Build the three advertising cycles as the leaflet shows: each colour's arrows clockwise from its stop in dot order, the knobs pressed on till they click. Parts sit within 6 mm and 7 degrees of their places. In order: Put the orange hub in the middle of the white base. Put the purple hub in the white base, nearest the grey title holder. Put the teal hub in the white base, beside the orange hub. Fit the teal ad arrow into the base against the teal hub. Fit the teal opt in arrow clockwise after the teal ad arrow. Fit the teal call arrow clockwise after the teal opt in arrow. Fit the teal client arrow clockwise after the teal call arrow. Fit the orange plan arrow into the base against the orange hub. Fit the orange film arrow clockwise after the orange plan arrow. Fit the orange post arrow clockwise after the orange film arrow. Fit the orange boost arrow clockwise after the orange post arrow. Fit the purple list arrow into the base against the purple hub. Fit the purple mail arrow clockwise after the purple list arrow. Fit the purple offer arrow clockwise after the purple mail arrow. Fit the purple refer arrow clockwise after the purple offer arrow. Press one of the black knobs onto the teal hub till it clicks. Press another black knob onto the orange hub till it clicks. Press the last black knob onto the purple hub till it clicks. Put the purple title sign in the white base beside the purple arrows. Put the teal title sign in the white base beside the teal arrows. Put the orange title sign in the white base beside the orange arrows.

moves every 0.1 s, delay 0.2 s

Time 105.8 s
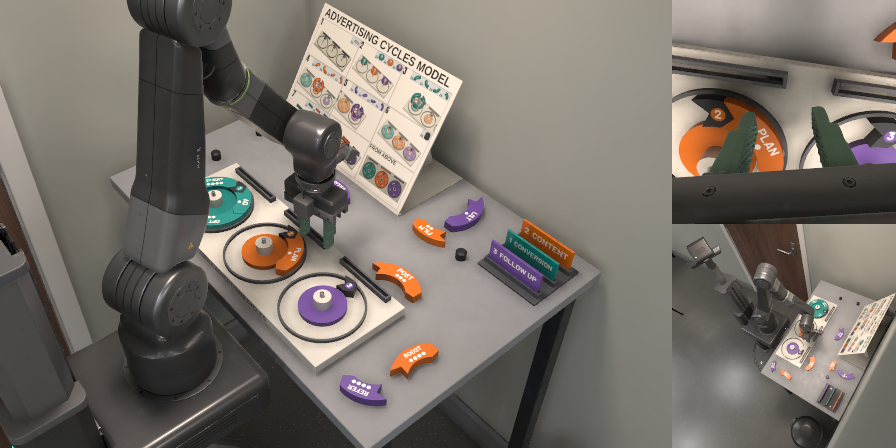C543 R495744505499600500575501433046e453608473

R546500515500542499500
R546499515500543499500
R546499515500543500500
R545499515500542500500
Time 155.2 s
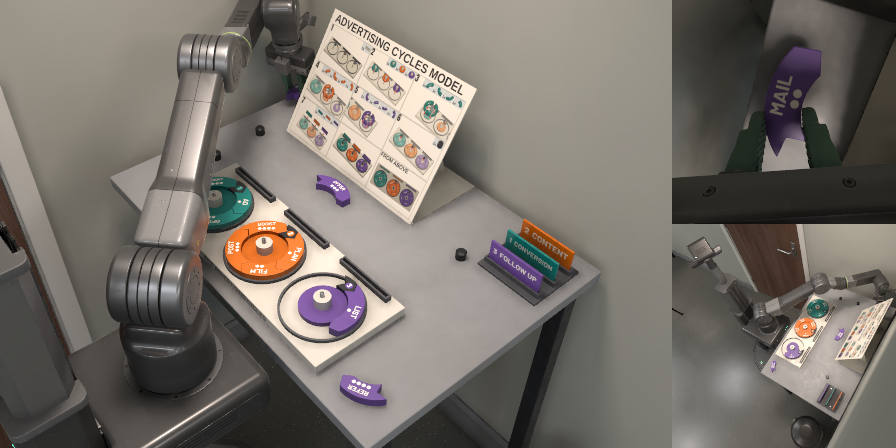C543 R476749639509598515588500452030e445671543

R476489443500483500500
R479495438499481500500
R483499436499481500500
R486500435499481500500
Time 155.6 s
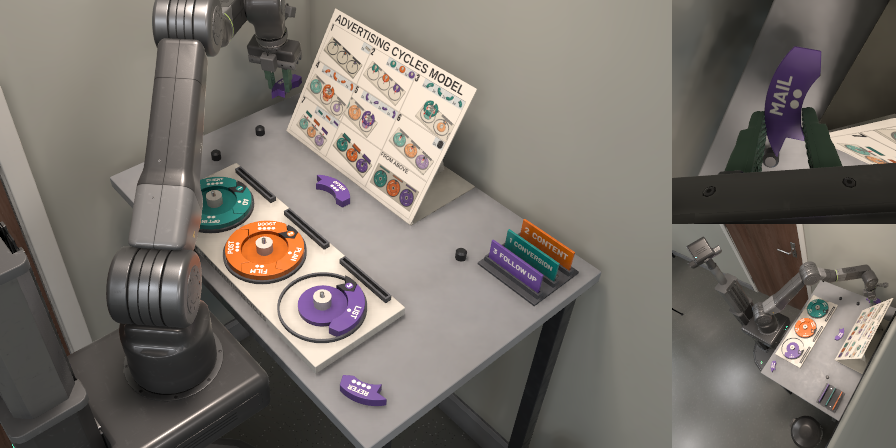C543 R467738622506598518596500471030e441645529

R490500434499481500500
R493499434499481500500
R495499434499481500500
R497499434499481500500
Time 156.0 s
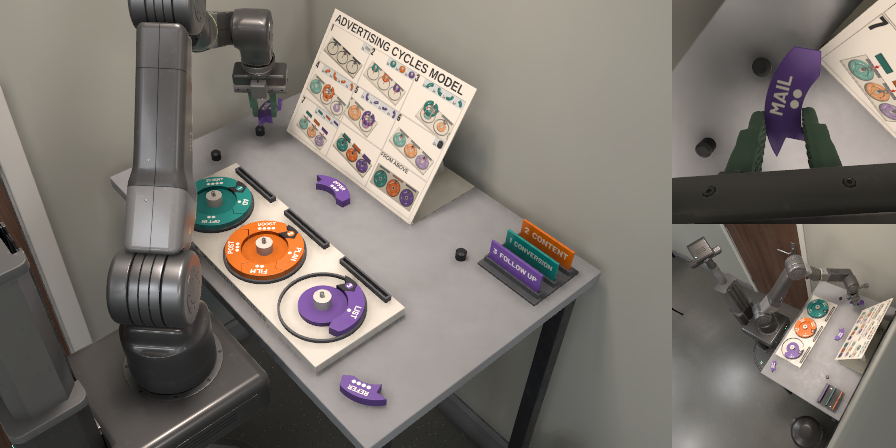C543 R461738595501598518600499499030e439627511

R500500434499481500500
R502500434499481500500
R504499434499481500500
R505499434499481500500
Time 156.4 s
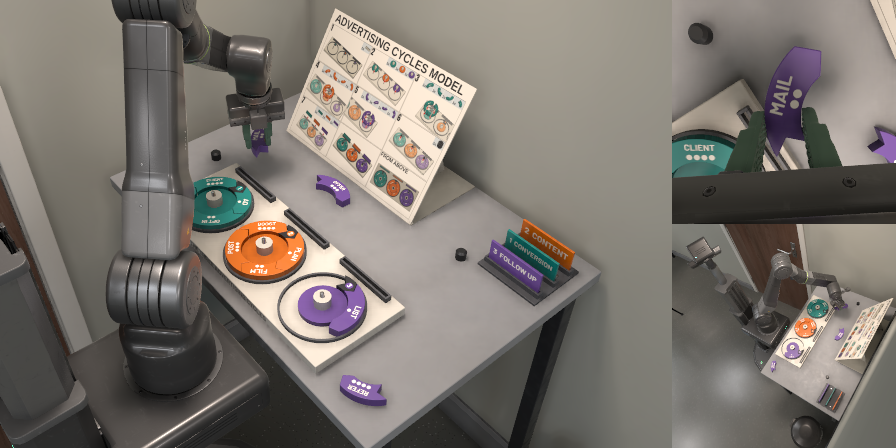C543 R460738567496598517596499527030e439615495

R507499435500481500500
R509500435500481500500
R511500436499481500500
R512500436499481500500
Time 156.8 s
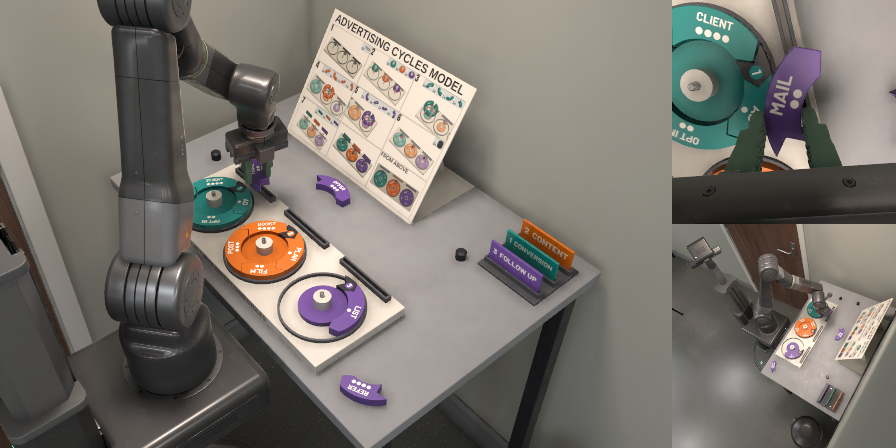C543 R462738539491598515585499553030e441608478

R514499436499481500500
R517499437499481500500
R519500438499481500500
R521500438499481499500
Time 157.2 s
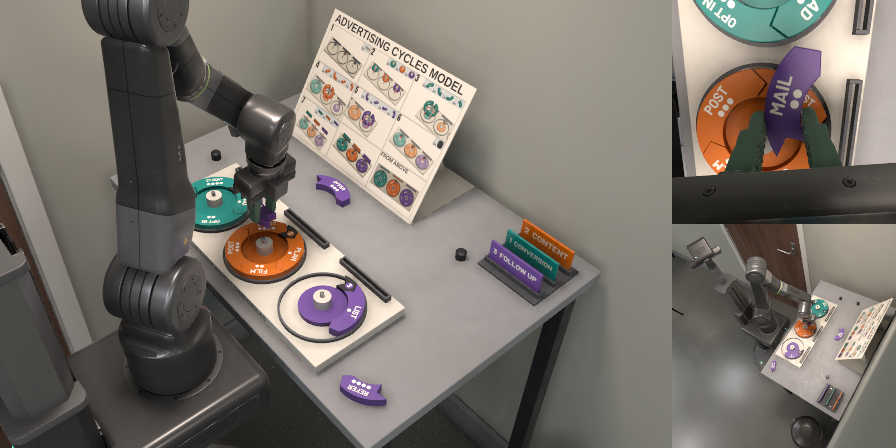C543 R467738512487598513567499575030e441604463

R523500439499481499500
R526500440499481499500
R530500443499481500500
R532501446499481500500
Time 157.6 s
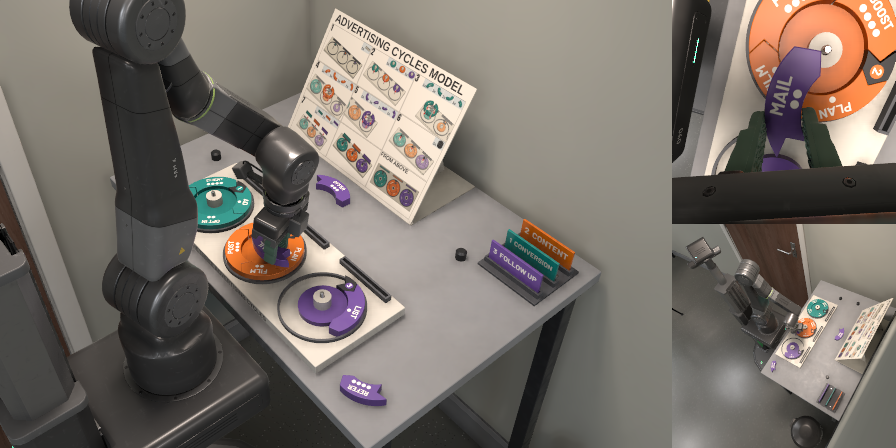C543 R476738486485598509543499590030e442603453

R531507454499484499500
R528513463498487499500
R521514475498490499500
R515511486499494500500
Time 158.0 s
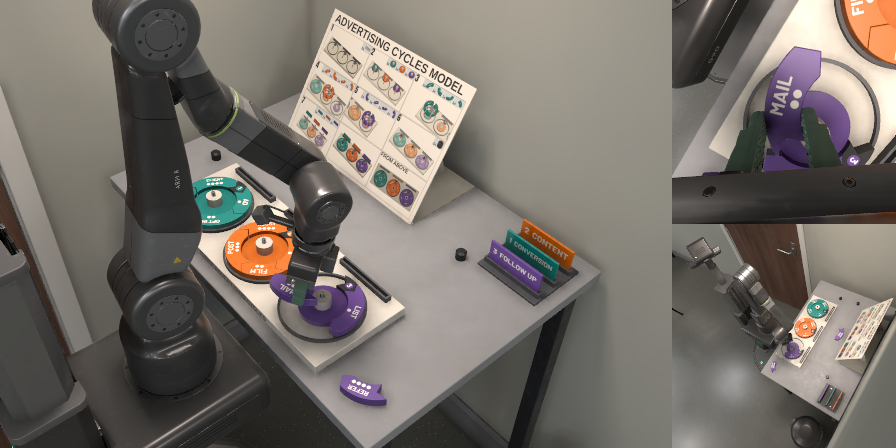C543 R488739463483598505518498598030e449603451

R508506494
hold
R501500500500500499500
R500500500
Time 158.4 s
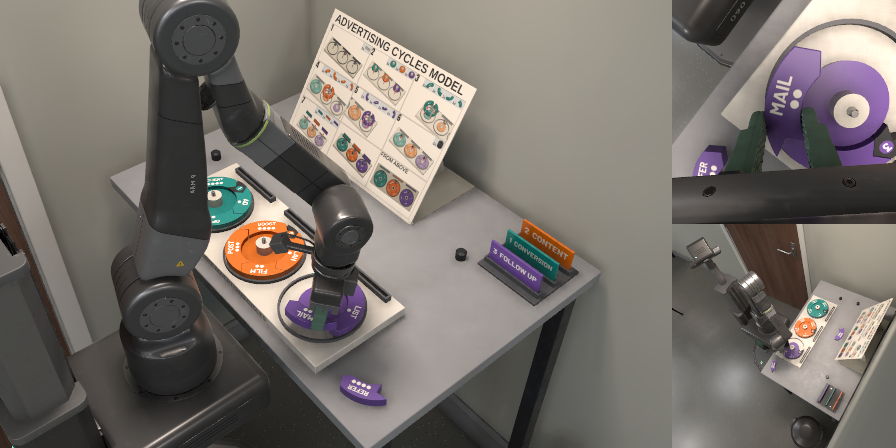C543 R494744456482598502508499600030e459605453

hold
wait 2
R500500501
hold
R500500501
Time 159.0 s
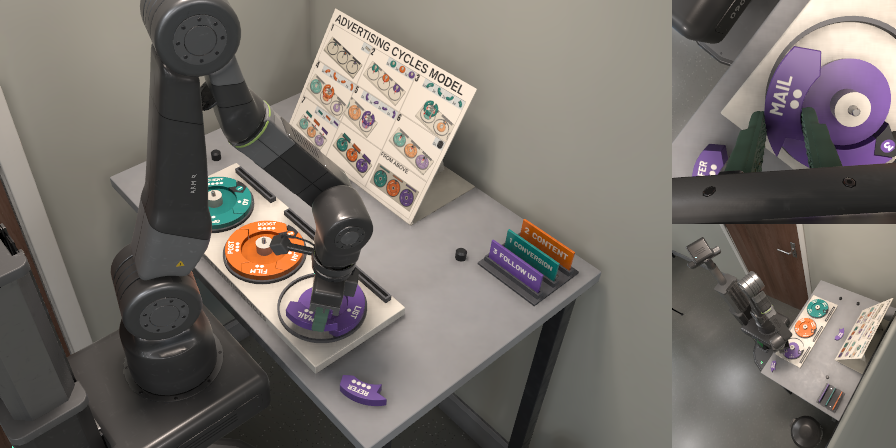C543 R494744456483599502508499600030e459605453

hold
hold
R498502501
R497504501500502500500
R498506500
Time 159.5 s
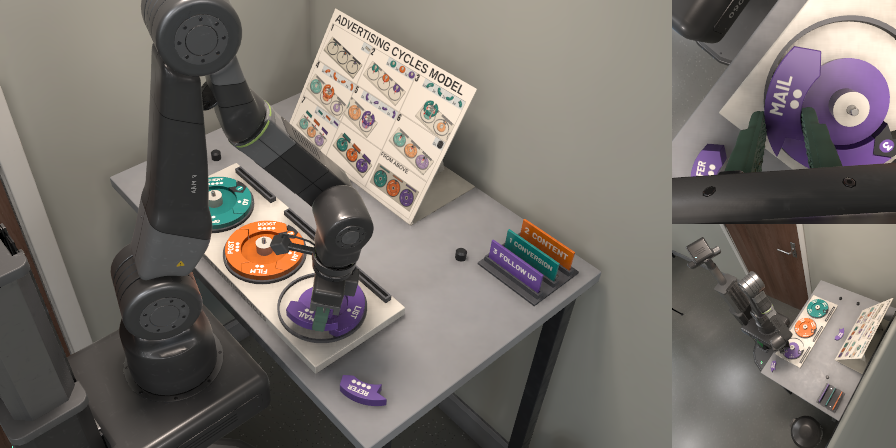C543 R495744456483599502508499600030e459605453

R499508500
R499508500
R499506500
R500504500500499500500
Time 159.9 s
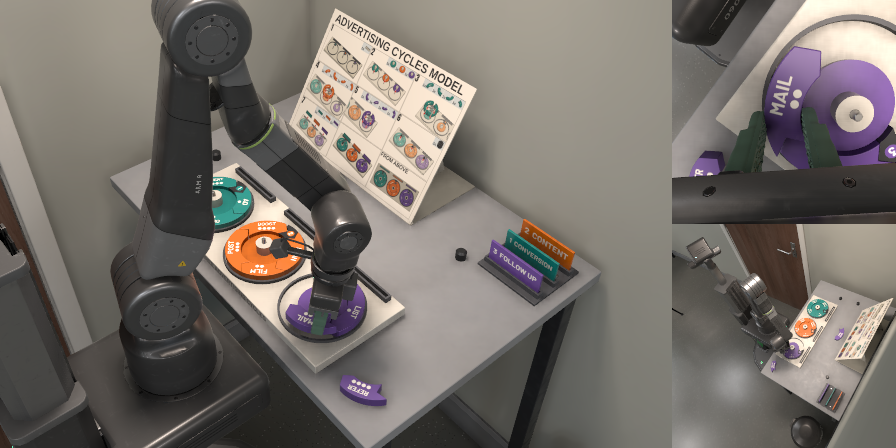C543 R494747456483599503510499599030e462606455

R501504500500497500500
R502505500500496500500
R501505500500495500500
R501504500
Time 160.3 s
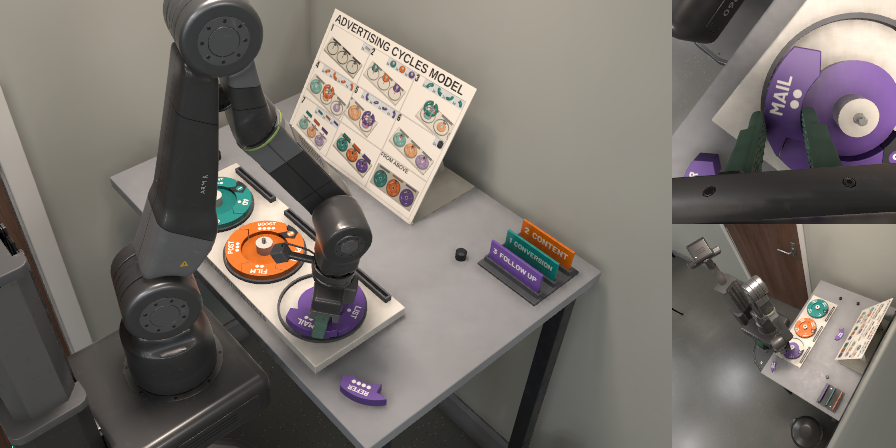C543 R494750456483599502507499600030e465607456

hold
hold
hold
R499499500500500500512
hold
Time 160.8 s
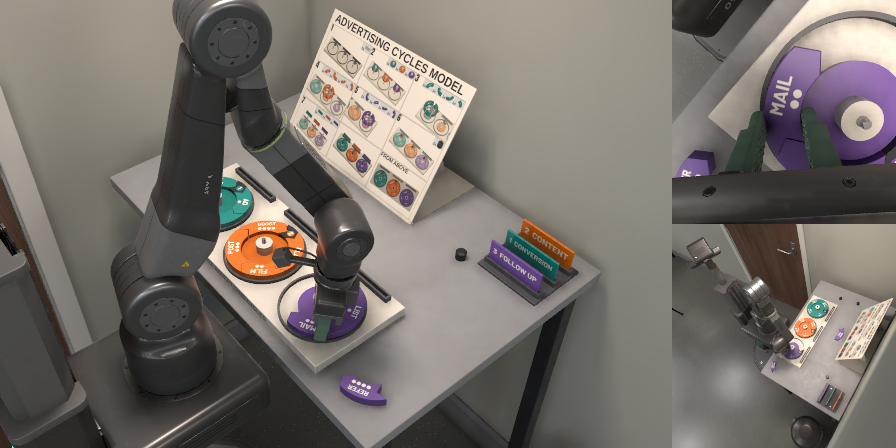C543 R495751456483598501504499600030e468608457

hold
hold
R500495500
R500485500
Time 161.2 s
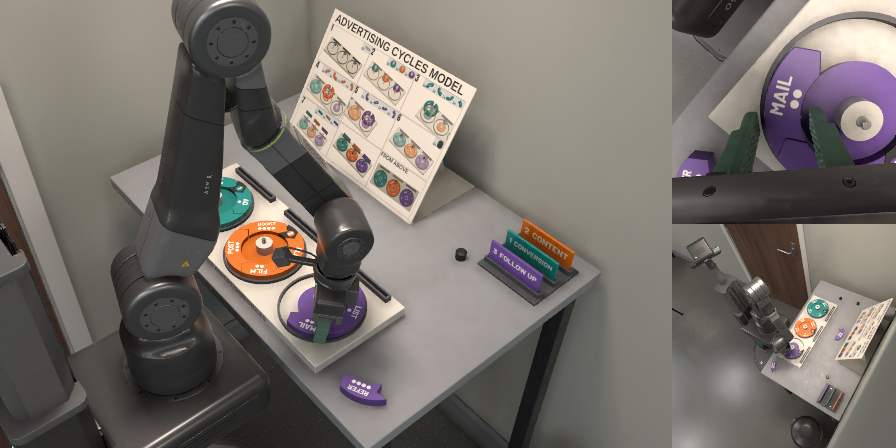C543 R495751456483598501504499600042e467608457

R499478500
R499476500
R500482503500503500504
R501491508500509500500
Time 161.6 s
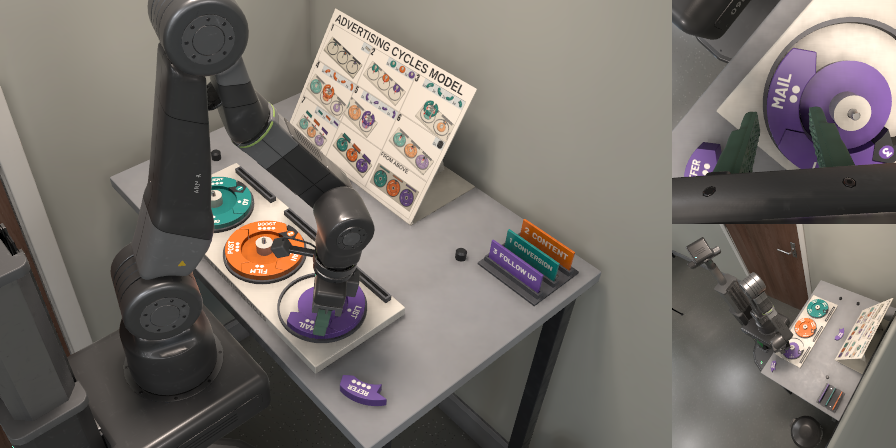C543 R495744456483598501504499600042e461606454

R501498517499519499500
R501500527499531499500
R502500534500539498500
R503500537500542498500
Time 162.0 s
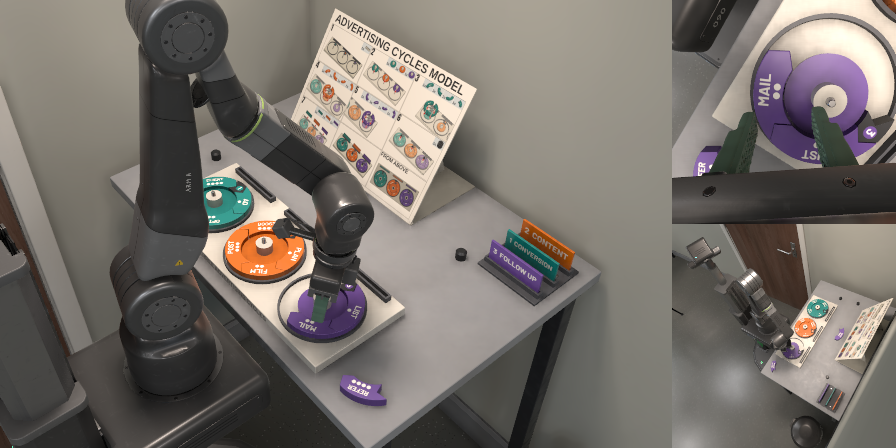C543 R495741461484599504524500597046e455604453

R502500537499543499500
R502500537499543499500
R502500537499543499500
R502499537499543499500
